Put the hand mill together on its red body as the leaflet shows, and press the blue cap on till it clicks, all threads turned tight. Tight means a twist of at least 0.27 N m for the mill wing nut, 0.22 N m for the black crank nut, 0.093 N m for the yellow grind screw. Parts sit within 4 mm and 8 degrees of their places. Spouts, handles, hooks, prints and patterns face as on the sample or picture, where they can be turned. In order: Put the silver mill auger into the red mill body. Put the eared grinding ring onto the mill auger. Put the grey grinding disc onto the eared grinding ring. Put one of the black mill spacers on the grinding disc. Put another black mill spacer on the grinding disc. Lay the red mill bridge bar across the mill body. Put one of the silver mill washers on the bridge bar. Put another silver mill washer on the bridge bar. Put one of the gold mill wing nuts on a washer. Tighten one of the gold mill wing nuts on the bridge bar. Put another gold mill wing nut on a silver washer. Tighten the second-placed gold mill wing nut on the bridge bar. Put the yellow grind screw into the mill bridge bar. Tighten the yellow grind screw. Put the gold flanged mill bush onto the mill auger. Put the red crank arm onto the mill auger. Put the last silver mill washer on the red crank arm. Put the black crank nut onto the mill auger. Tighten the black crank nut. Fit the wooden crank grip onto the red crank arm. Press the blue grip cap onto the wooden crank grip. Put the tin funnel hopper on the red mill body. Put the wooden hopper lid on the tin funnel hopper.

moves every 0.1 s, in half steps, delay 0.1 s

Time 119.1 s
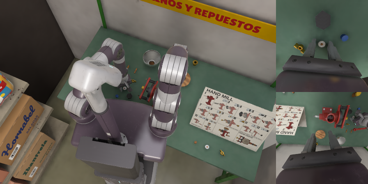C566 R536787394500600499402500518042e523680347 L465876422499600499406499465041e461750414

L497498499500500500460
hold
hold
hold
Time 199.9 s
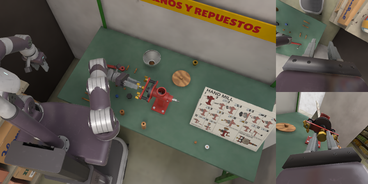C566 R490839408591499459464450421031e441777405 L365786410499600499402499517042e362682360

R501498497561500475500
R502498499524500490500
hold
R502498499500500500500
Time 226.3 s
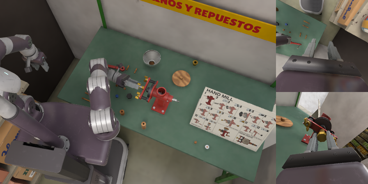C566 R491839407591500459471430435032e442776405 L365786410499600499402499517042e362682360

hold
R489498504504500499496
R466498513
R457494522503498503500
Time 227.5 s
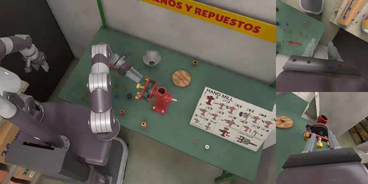C566 R495823410576532444474436427040e451746406 L365786410499600498402500517042e362682360

R553432421523536533500
R542434420524534530500
R531438423527530525500
R521448435522526518500
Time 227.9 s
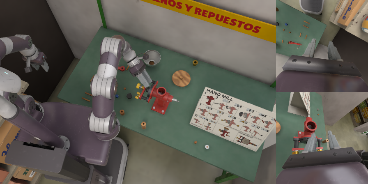C566 R505809394550558436469442424040e467719394 L365786410499600498402500517042e362682360

R514464450516520512500
R507480469511512507500
R502490487
hold
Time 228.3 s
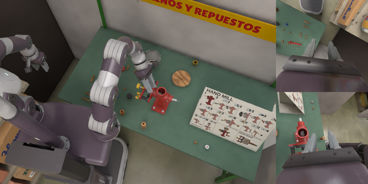C566 R509802384535571439464450421040e473706381 L365786410499600499402499517042e362682360

hold
hold
B500498500
B501492500
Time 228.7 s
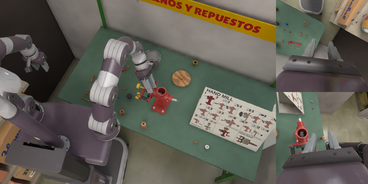C566 R509801384535571439463450422040e473705381 L365786410499600499402499517042e362682360

B502483500
B503473500
B503465501
B504457501
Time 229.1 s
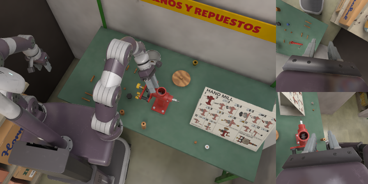C566 R514801383535571439463450422040e480705380 L370786410500600499402500517042e368682359

B505449501
B506443500
B507438500
B507434501
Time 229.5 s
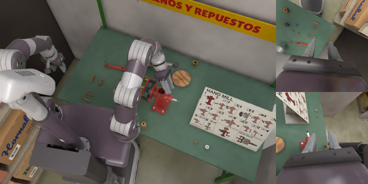C566 R535801382535571439464450421040e500705379 L391786408499600499401500517042e388682358

B507430501
B507429501
B508428501
B508429501
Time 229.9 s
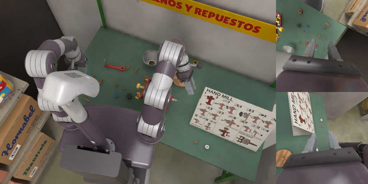C566 R564801380535571439464450421040e529705377 L420786406499600499401499517042e417682356

B507430500
B506434500
R497498497 B506437501
B506443501
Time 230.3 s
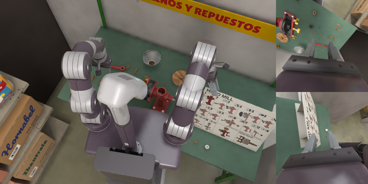C566 R594802378535571439464450421040e558705375 L450786404499600498401499517042e447682353

B506449501
B505456500
B504464500
B502473500
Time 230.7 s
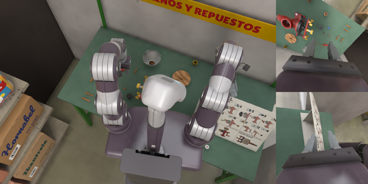C566 R616802377535571439464450421040e580705374 L472786402499600499401499517042e469682352

B501482500
B501491500
hold
hold
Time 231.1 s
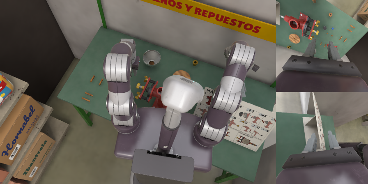C566 R624802376535571439464450421040e588705373 L481786401499600499401499517042e477682351

hold
hold
hold
R511526488
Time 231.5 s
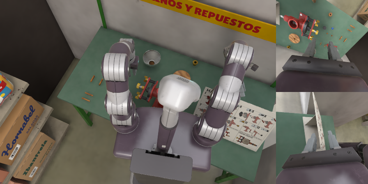C566 R623802377535571439464450421040e588705373 L480786402499600498401499516042e477682351

R517554480
R521568474500502500500
R521566473
R520554469
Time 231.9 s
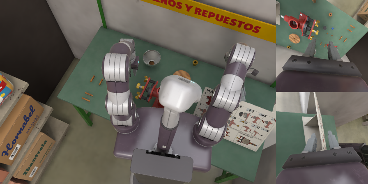C566 R627811373534571438464450422040e592711376 L480786402499600499401499517042e477682351

R518542465
R516534466
R513528473
R507516483
